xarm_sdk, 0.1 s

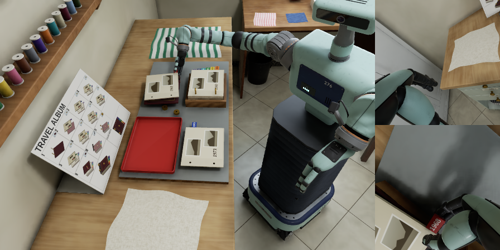R 389 -589 962, 74 65 -15, -11 -10 -99, 18, tips 13 24 105, 20 54 105, 5 54 105. L 497 259 1205, 0 0 -100, -100 0 0, 81, tips 13 10 103, 18 -89 104, 3 -90 105. Base. Camera 903 391 1798, -32 -58 -75, -82 56 -8
right.set_servo_cartesian([388.8, -589.4, 962.2, -98.6, -0.2, -48.8])
right.set_gripper_position(186)
right.move_thumb(13.0, 24.1, 104.6)
right.move_index(20.2, 54.2, 105.1)
right.move_middle(5.4, 54.4, 105.0)
left.set_servo_cartesian([497.2, 258.7, 1205.2, 179.9, -0.1, -89.9])
left.set_gripper_position(850)
left.move_thumb(12.7, 10.3, 103.3)
left.move_index(17.8, -89.0, 104.3)
left.move_middle(3.5, -89.5, 105.2)
base.move(0.0, 0.0, 0.0)

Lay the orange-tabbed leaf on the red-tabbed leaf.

right.set_servo_cartesian([378.0, -598.5, 962.0, -99.7, 0.2, -48.8])
right.set_gripper_position(184)
right.move_thumb(13.1, 23.9, 104.2)
right.move_index(20.2, 54.0, 105.0)
right.move_middle(5.4, 54.8, 104.7)
left.set_servo_cartesian([497.0, 258.7, 1205.3, 179.9, -0.1, -89.9])
